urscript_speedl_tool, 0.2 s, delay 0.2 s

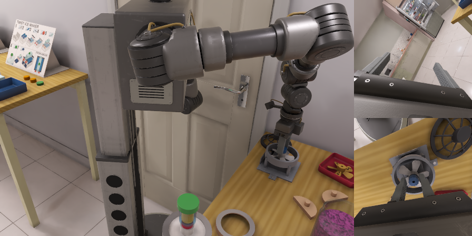R 377 595 814, 0 100 0, 65 0 76, 33. L -356 467 1150, -90 2 -43, -13 94 31, 110. Base. Camera 679, 1 51 86, 100 -1 0

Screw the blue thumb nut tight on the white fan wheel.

speedl(in_tool([0.003, -0.005, -0.001, 0.00, 0.00, -0.03]), a=5) # right
rq_move(254) # right
speedl(in_tool([0.000, 0.000, 0.000, 0.00, 0.00, 0.00]), a=5) # left
rq_move(0) # left
set_base([0.000, 0.000, 0.00])
